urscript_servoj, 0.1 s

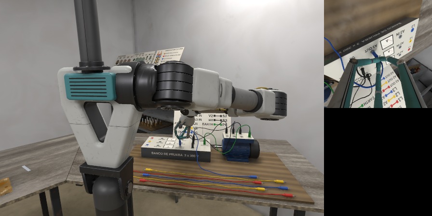R joints 70 53 -88 118 55 -56 30, 617 -119 1040, 42 32 -85, 63 57 52, 0, tips 0 1 197, 4 5 201, -4 4 201. Torso joints 523. Base. Camera -462 -307 1461, 94 26 -21, 26 -97 -3
servoj([1.2150, 0.9273, -1.5431, 2.0529, 0.9533, -0.9687, 0.5314])
rq_move(255)
set_thumb([0.000, 0.001, 0.197])
set_index([0.004, 0.005, 0.201])
set_middle([-0.004, 0.004, 0.201])
set_torso([0.523])
set_base([0.000, 0.000, 0.0000])

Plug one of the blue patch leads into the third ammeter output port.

servoj([1.1861, 0.9330, -1.5528, 2.0477, 0.9234, -0.9483, 0.5343])
rq_move(132)
set_thumb([0.000, 0.036, 0.177])
set_index([-0.048, -0.027, 0.163])
set_middle([0.046, -0.027, 0.163])
